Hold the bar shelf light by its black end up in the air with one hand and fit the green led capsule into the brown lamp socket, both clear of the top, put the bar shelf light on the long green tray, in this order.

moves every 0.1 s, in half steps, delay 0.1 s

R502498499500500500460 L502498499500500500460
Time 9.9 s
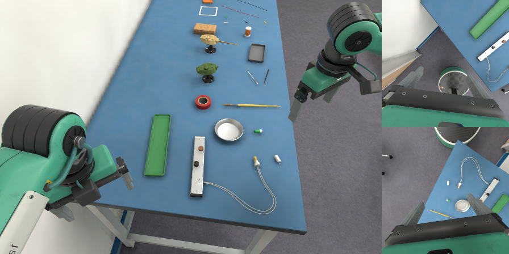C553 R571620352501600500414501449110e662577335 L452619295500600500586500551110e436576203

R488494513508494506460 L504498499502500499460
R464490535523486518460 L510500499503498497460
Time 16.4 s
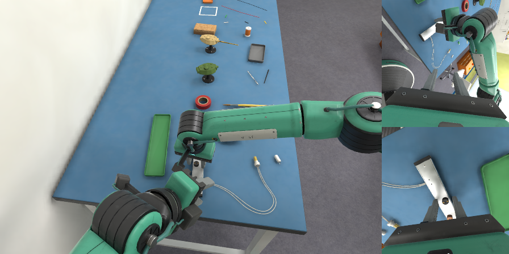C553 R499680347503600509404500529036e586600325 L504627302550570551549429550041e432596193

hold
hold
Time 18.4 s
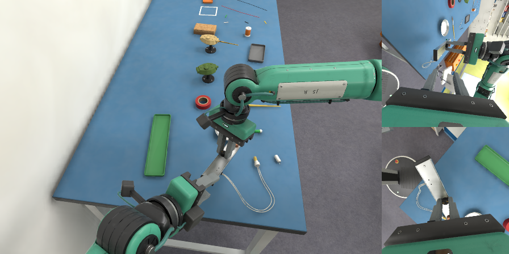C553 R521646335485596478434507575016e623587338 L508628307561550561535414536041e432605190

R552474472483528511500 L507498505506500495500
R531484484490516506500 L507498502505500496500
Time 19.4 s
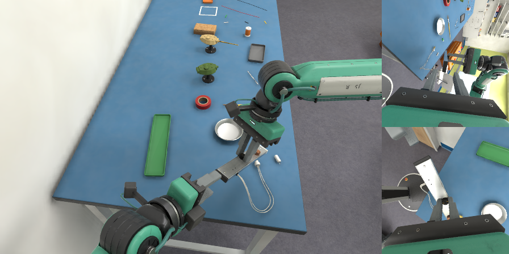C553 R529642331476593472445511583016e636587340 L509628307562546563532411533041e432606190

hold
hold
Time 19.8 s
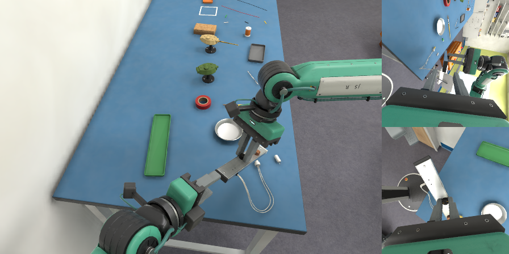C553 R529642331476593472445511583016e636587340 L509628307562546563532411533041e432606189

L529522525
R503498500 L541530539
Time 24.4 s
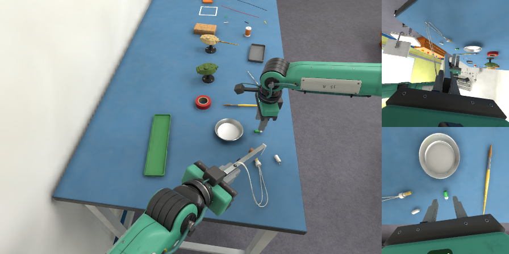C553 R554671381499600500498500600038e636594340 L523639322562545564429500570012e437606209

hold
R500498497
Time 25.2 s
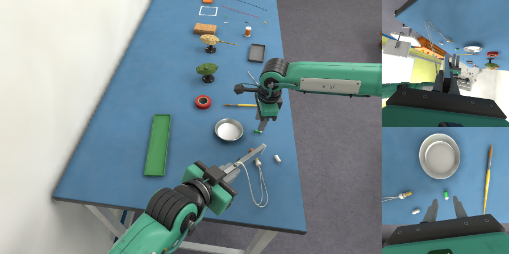C553 R553671381499600500498500600038e636594340 L523639322562545564429500570012e437606209

R499514498500498500488
R497532500502496499500
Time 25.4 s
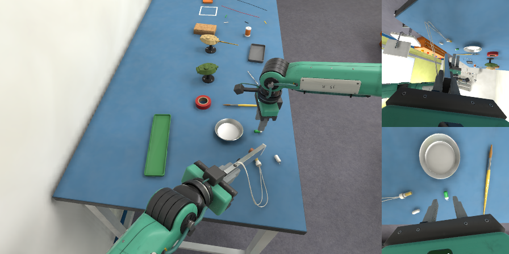C553 R553671381499600500498500600038e636594340 L523639322562545564429500570012e437606209

R498540501
R500536500500498500500
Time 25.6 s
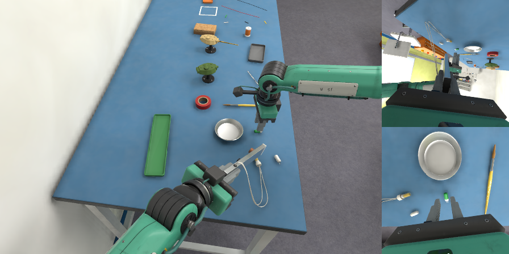C553 R553675381500600500497500600026e634596340 L523639322562545564429500570012e437606209

R500530497500498500500
R500520497
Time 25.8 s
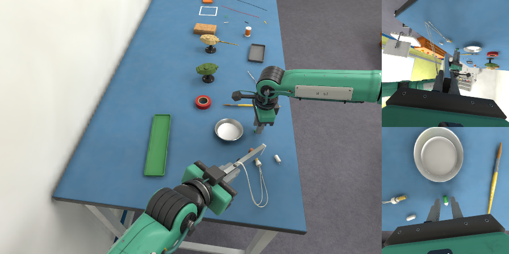C553 R553680381500600500496500600026e633598340 L523639322562545564429500570012e437606209

R500510497
R502504499
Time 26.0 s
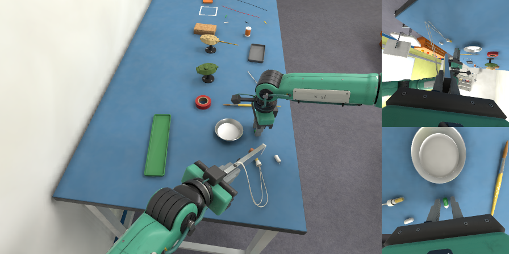C553 R553682381500600500496500600026e633600339 L523639322562545564429500570012e437606209

hold
hold
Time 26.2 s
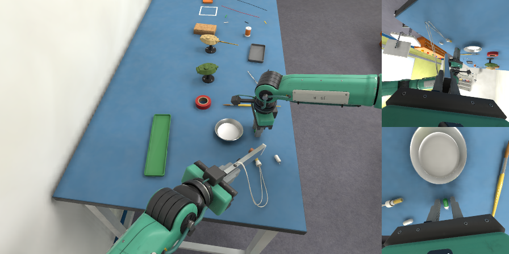C553 R553683381500600500495500600026e632600339 L523639322562545564429500570012e437606209

R500498497
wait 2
R502498499500500500474
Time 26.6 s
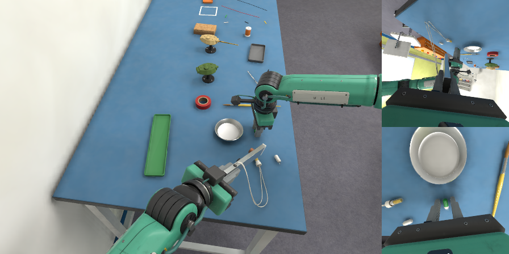C553 R553683381500600500496500600026e632600339 L523639322562545564429500570012e437606209

hold
hold
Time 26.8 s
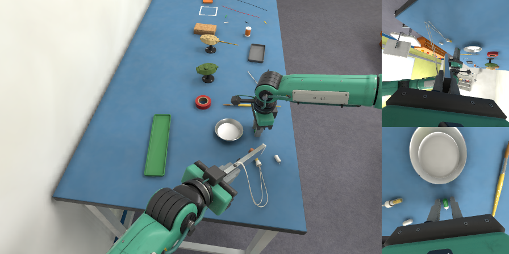C553 R553683381500600500496500600014e632600339 L523639322562545564429500570012e437606209

hold
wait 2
R500484497
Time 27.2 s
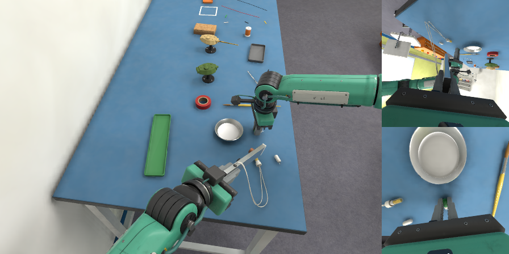C553 R553683381500600500496500600011e632600339 L523639322562545564429500570012e437606209

R499462496e496478501
R491442486493508501500
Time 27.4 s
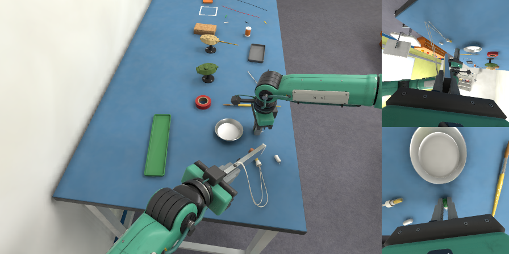C553 R553681381500600500496500600011e633598340 L523639322562545564429500570012e437606209

R480428473486520502500
R464428457477532504500
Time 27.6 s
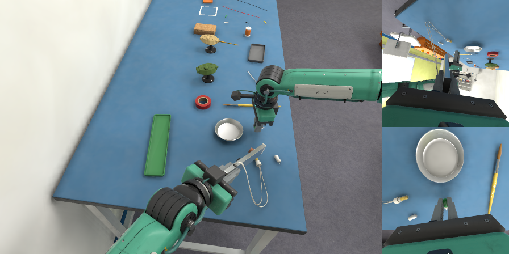C553 R551674380500600496500504600011e632594340 L523639322562545564429500570012e437606209

R450430443467542507500
R442436434461550509500
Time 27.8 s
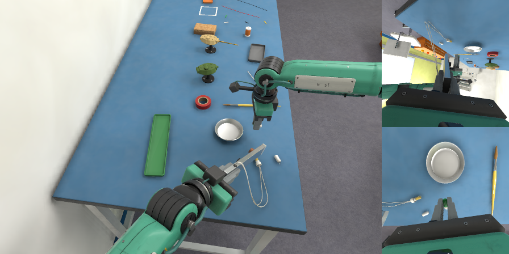C553 R546666374497599487514514598011e630593339 L523639322562545564429500570012e437606209

R438438432461552512500
R435438432464552517500
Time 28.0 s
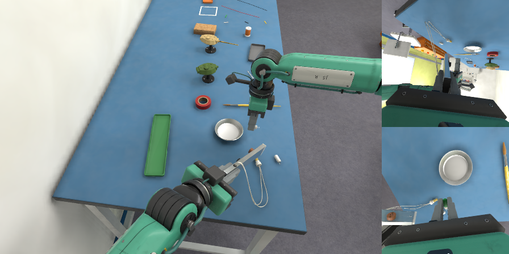C553 R541661369491597476528525593011e629593339 L523639322562545564429500570012e437606209

R437440435467552520500
R448450442470544520500
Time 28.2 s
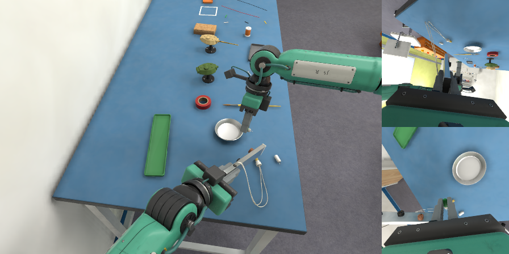C553 R534654361480592466544539581011e630593339 L523639322562545564429500570012e437606209

R469470453477532516500e524508501 Le501506502
R489492465488522510500
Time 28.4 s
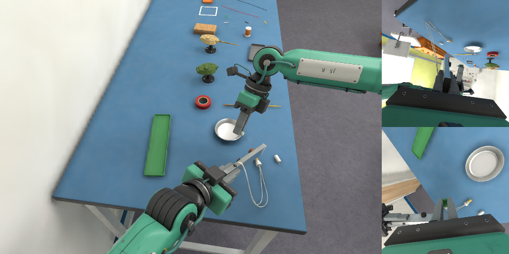C553 R527648353465584459555554564011e634594340 L523639322562545564429500570012e437606209

R505510475495510507500
R513518484
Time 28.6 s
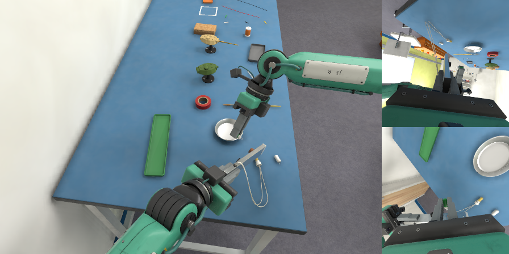C553 R526647351460582459557557559011e636594340 L523639322562545564429500570012e437606209

R511512491
hold
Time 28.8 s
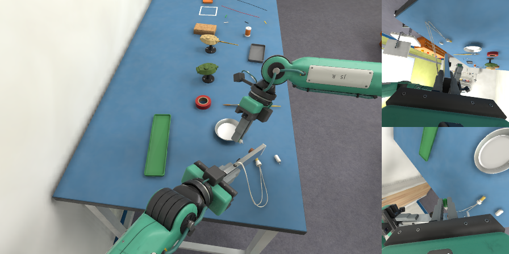C553 R528649349459581459557558558011e638596340 L523639322562545564429500570012e437606209

R502500496
hold
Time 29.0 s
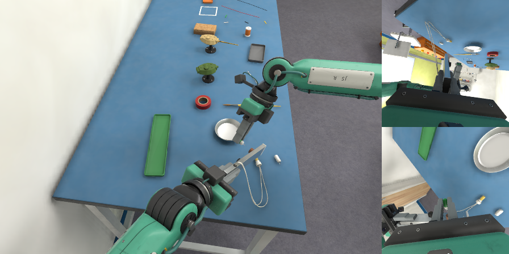C553 R528650349459581459557558558011e639596340 L523639322562545564429500570012e437606209

hold
hold
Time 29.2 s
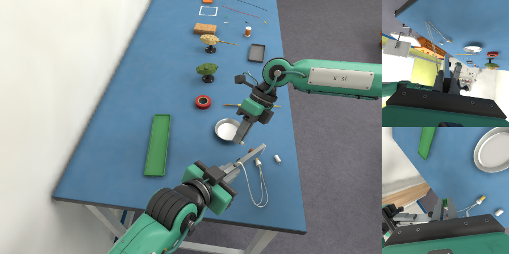C553 R528650349459581459557558558011e639596340 L523639322562545564429500570012e437606209

R508500491
R513502484
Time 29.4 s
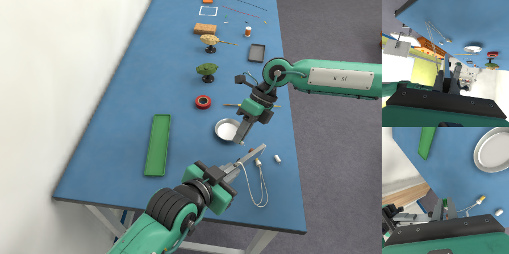C553 R528650348459581459557558558011e639596340 L523639322562545564429500570012e437606209

R513502484
R511502488
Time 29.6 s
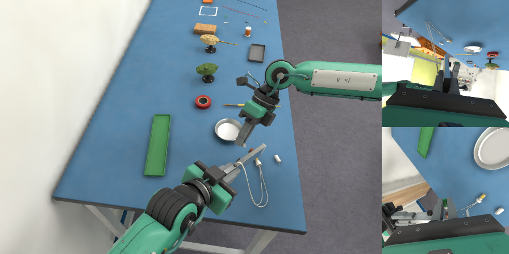C553 R530651347459581459557558558011e641596340 L523639322562545564429500570012e437606209

hold
hold
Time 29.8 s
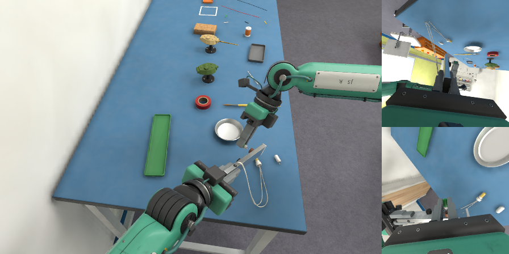C553 R531651346459581459557558558011e642596340 L523639322562545564429500570012e437606209

hold
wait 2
R503498495
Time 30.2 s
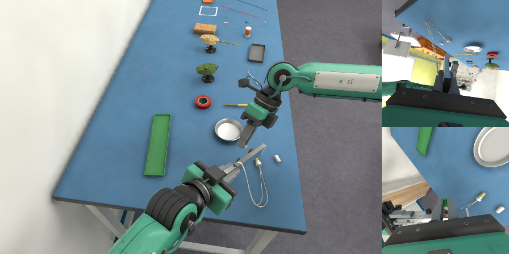C553 R531651346459581459557558558011e642596340 L523639322562545564429500570012e437606209

R505496493
R506496495
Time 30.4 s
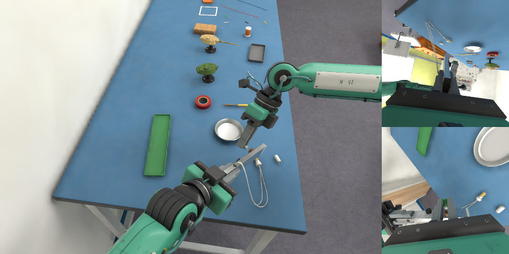C553 R531651345459581459557558558011e643596340 L523639322562545564429500570012e437606209

R506498495
hold
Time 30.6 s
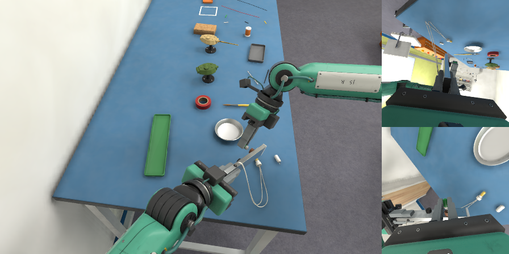C553 R532651345459581459557558558011e644596340 L523639321563545563429500570012e437607209

R503500497
R502498496
hold
